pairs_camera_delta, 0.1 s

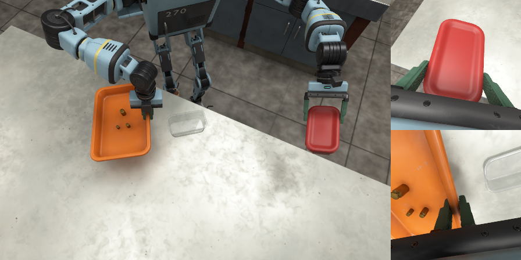R -181 -53 994, -9 57 81, 99 -5 14, 14. L 426 -39 866, 4 95 30, -92 -9 39, 97. Camera 1018, 1 -43 -90

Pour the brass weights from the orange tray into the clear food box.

R: position x=+44 y=-19 z=+6 rotation rx=-0.4 ry=-2.3 rz=-6.1 grip=-14 | L: position x=+0 y=+0 z=+1 grip=-10
